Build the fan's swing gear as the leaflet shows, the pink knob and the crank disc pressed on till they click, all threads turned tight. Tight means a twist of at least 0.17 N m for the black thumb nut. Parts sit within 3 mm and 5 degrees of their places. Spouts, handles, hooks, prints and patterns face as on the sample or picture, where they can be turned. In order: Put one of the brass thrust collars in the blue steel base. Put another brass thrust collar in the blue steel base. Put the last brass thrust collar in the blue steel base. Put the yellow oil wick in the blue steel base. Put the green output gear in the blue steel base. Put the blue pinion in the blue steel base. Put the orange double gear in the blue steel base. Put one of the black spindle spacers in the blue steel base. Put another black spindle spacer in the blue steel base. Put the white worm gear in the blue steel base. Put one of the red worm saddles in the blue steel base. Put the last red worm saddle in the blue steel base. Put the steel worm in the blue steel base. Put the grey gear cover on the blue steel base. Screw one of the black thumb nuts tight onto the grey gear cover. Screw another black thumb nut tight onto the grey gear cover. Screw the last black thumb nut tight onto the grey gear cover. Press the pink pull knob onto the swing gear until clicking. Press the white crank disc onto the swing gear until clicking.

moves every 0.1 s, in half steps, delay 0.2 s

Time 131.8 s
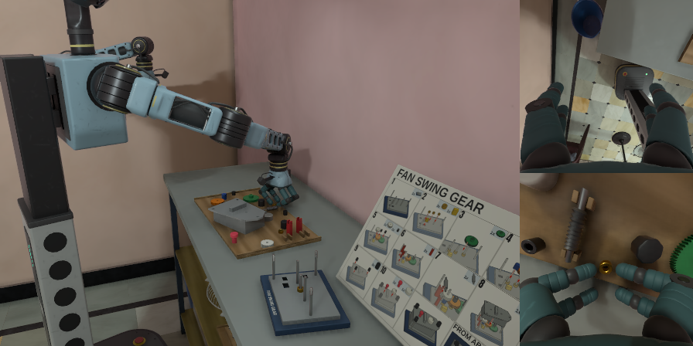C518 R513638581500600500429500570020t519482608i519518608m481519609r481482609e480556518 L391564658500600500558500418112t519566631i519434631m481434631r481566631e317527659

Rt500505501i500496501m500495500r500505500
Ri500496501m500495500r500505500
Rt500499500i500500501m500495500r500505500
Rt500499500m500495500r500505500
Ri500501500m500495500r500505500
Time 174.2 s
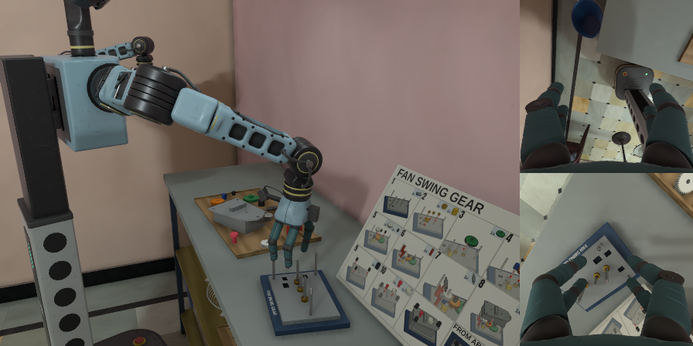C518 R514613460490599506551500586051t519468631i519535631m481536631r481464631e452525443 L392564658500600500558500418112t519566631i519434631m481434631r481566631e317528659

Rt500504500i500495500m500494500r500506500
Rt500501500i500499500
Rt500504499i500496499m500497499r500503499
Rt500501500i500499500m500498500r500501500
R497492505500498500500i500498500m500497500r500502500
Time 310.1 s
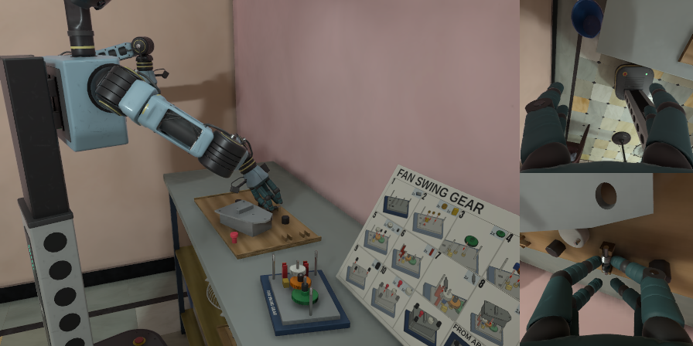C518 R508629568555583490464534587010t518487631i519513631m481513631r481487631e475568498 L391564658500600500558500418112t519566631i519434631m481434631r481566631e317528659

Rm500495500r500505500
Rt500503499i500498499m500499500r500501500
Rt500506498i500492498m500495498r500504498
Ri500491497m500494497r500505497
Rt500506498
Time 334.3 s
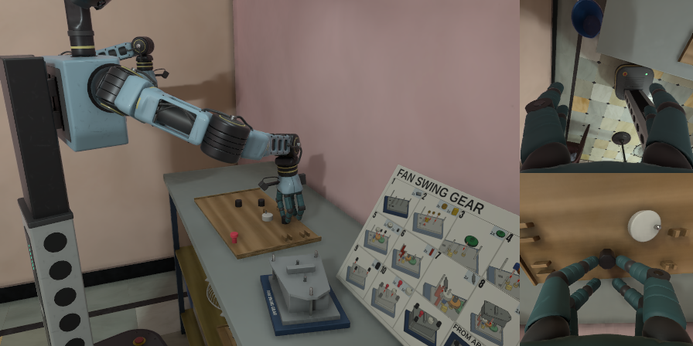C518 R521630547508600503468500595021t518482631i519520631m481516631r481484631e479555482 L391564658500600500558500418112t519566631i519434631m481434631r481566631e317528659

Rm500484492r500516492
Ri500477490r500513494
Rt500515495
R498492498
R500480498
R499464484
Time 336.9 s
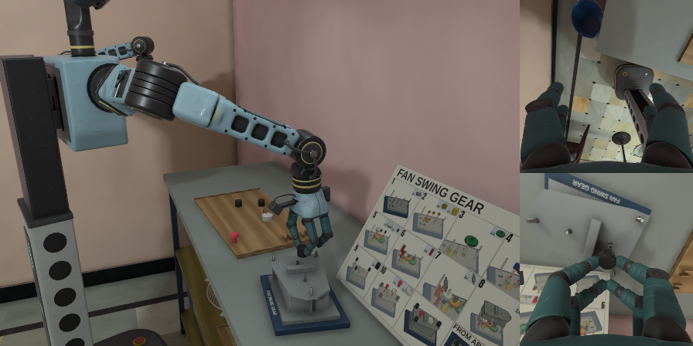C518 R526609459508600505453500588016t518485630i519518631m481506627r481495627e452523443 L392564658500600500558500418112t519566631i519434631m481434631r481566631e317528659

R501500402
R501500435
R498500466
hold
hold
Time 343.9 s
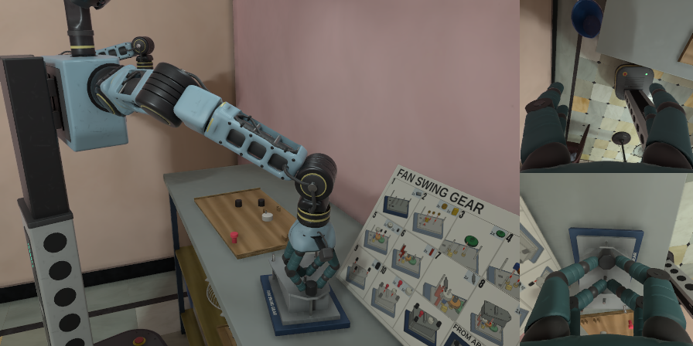C518 R522613434497599514402500479021t518483630i519519631m481508628r481493628e457526446 L392564658500600500558500418112t519566631i519434631m481434631r481566631e317528659

R484500493500394500500t501494501i500501500m500511503r500488503
R484498489500372500500t501498500m500508502
R485498486500360500500t500500501i500499500r500495502
R489498482500354500500t500501500m500503501r500497501
R491498481500352500500
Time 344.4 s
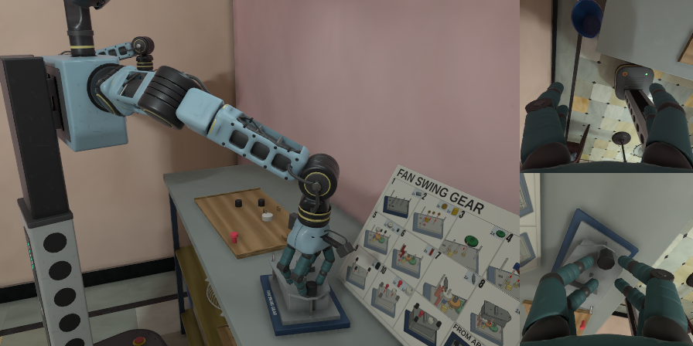C518 R520614432490599509433500426031t519476631i519523631m481521630r481480630e458527447 L392564658500600500558500418112t519566631i519434631m481434631r481566631e317528659

R495498481500350500500
R499498480500350500500r500499500e493500493
R503498481500350500500
R509498482500350500500
R511498484500350500500
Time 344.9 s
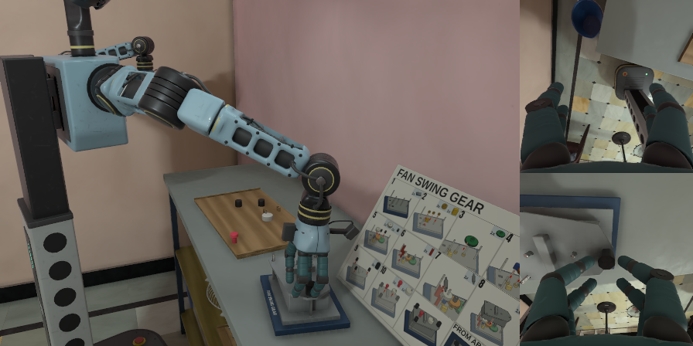C518 R519614428487599496528500404030t519477631i519523631m481523631r481478631e458527447 L392564658500600500558500418112t519566631i519434631m481434631r481566631e317528659

R514498487500350500500
R515498491500350500500
R517498495500352500500
R518496499500352500500
R517496503500350500500
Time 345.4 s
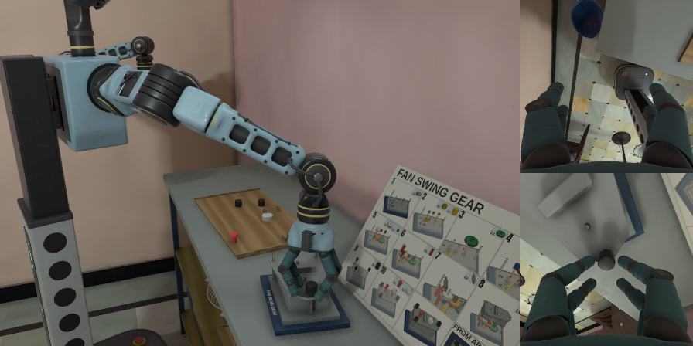C518 R522614425497599487597500475030t519477631i519523631m481523631r481477631e456526445 L392564658500600500558500418112t519566631i519434631m481434631r481566631e317528659

R517498507500350498500
R514498512500350498500
R513498514500350498500
R509498517500350498500
R505498519500352498500
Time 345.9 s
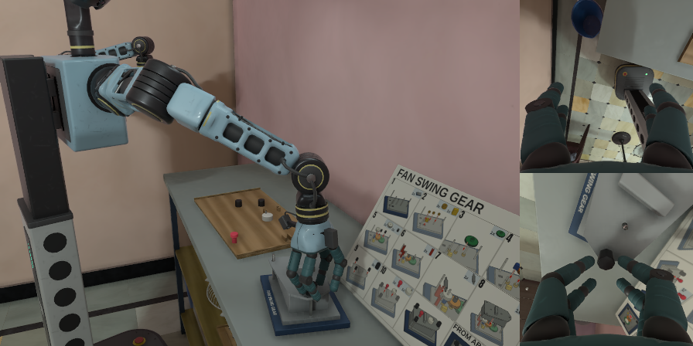C518 R526613426510599491571500570030t519477631i519523631m481523631r481477631e454524444 L392564658500600500558500418112t519566631i519434631m481434631r481566631e317528659

R501498518500364498500
R499498516498386498500
R498498511498418500500
R497498507500452500500
hold
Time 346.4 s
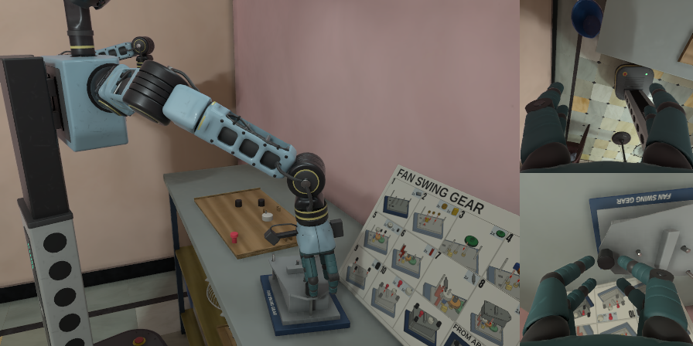C518 R527613430514599502487500599030t519477631i519523631m481523631r481477631e453524443 L392564658500600500558500418112t519566631i519434631m481434631r481566631e317528659

hold
hold
hold
Rt500505500i500495500m500495500r500505500
Rt500510500
Rt500504500i500495500m500495500r500505500
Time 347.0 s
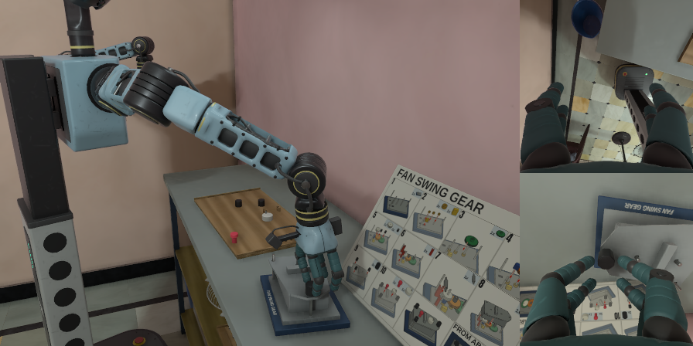C518 R527613431514599504472500596030t519477631i519523631m481523631r481477631e453525443 L392564658500600500558500418112t519566631i519434631m481434631r481566631e317528659

R498498500500502500500t500499500i500495500m500495500r500505500
R498498500500514500500i500500501m500495500r500505500
R497498496500532500500t500507498i500493498m500494498r500506498
R498498490500562500500t500516495i500480492m500482492r500518492
R498498486500592500500t500523490i500469483m500473484r500527484
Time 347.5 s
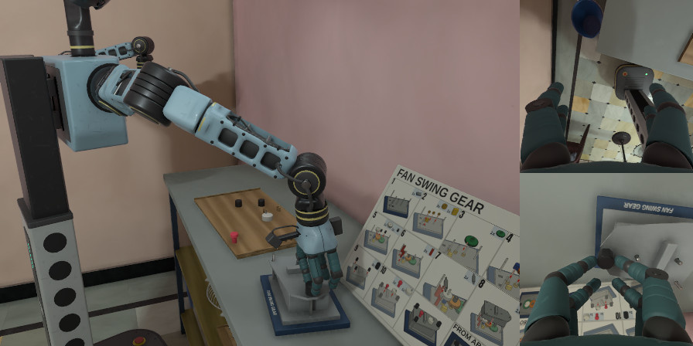C518 R527613431514599504476500597021t519481631i519518632m481515631r481485631e453525443 L392564658500600500558500418112t519566631i519434631m481434631r481566631e317528659

R495498485500618500500t500523489i500467481m500475484r500525484
R491496483498634500500t500523489i500466480m500479487r500521487
R487496484498644500500
R485496484500648500500
R481496487500650498500
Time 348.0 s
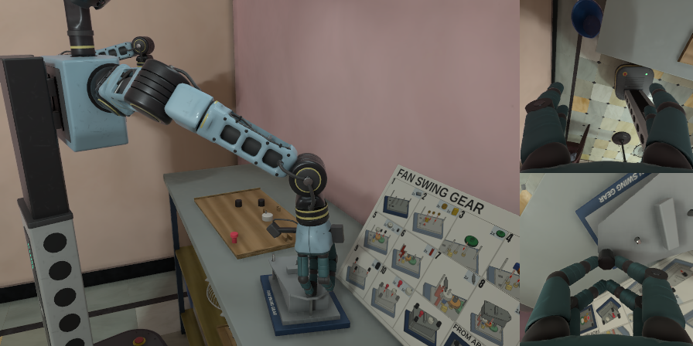C518 R527614427512599494543500590016t518484630i519516631m481505627r481495626e453524444 L392564658500600500558500418112t519566631i519434631m481434631r481566631e317528659

R478496492500650498500
R477496496500650500500
R477496498500650500500
R478496504500650500500
R477496508500652500500
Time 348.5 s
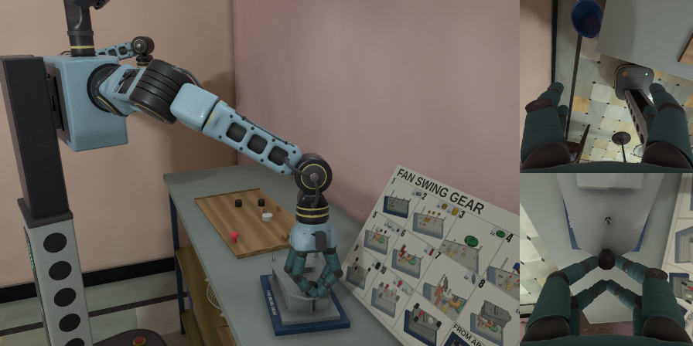C518 R523614425501599487600500510016t518484630i519516631m481505627r481495627e455524445 L392564658500600500558500418112t519566631i519434631m481434631r481566631e317528659

R480496512500652500500
R482496513500652500500
R487496517500650500500
R489496520500650500500
R494496521500650500500
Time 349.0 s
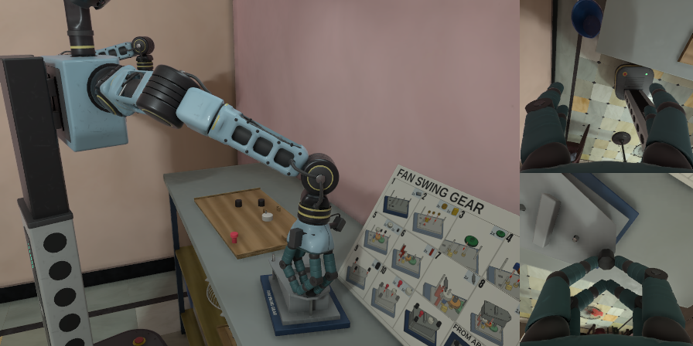C518 R519614427489599492559500419016t518484630i519516631m481505627r481495627e457526446 L392564658500600500558500418112t519566631i519434631m481434631r481566631e317528659

R498496521500650500500
R501496520500650500500
R505496519500650500500
R509498517500648500500
R513496514500644500500
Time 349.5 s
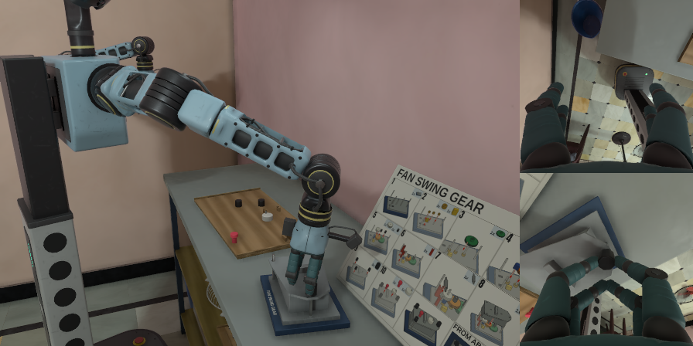C518 R519614431487599505461500408016t518484630i519516631m481505627r481495627e458528447 L392564658500600500558500418112t519566631i519434631m481434631r481566631e317528659

R512496510500626500500
R509496507500602500500e493496493
R505496503500564500500
R500496502500534498500
hold
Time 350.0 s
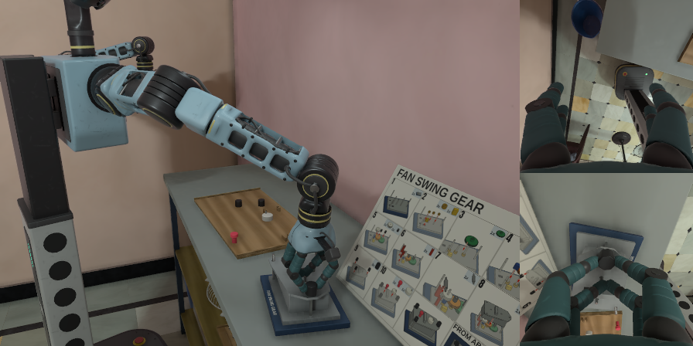C518 R522614433495599513406500466016t518484630i519516631m481505627r481495627e458527446 L392564658500600500558500418112t519566631i519434631m481434631r481566631e317528659

hold
hold
R496496501500500500500
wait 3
Rt500512495i500482492m500489494r500511494
R496496501500498500500t499500500i500501500m500501500r500501500
R496496501500486500500t500498500i500502500m500502500r500498500
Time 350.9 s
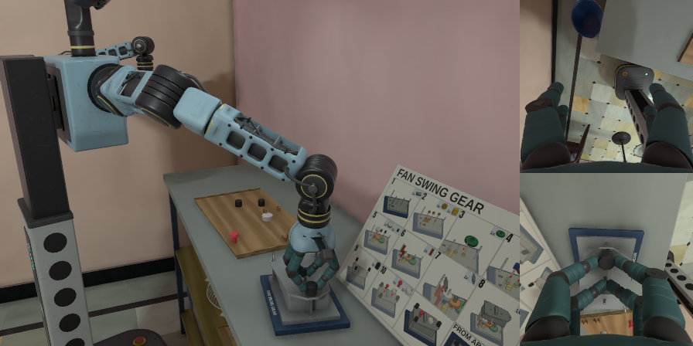C518 R522614434497599514402500480016t519484630i519516631m481505627r481495627e457526446 L392564658500600500558500418112t519566631i519434631m481434631r481566631e317528659

R494498499500468500500t500496500i500504500m500504500r500496500
R489498498500438500500t500494500i500506500m500509501r500490501
R485498495500408500500t500494500m500511503r500488503
R484498491500382498500t500498500i500502500m500511503r500489503
R483498487500366498500m500508502r500492502
